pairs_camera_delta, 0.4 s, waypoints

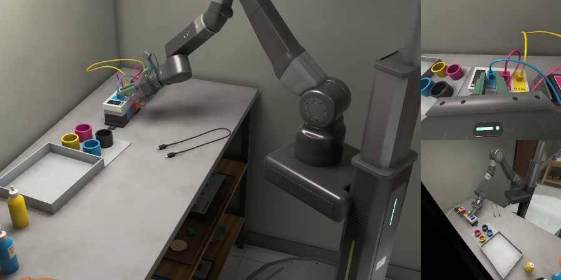R -300 -166 1865, -89 30 35, 16 -52 84, 21. Base. Camera 1810, 1 -85 -53

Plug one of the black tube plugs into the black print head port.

position x=+55 y=-7 z=-27 rotation rx=-3.4 ry=+12.6 rz=-13.2 grip=+5 | base forward=+0 left=+0 turn_left=+0.0
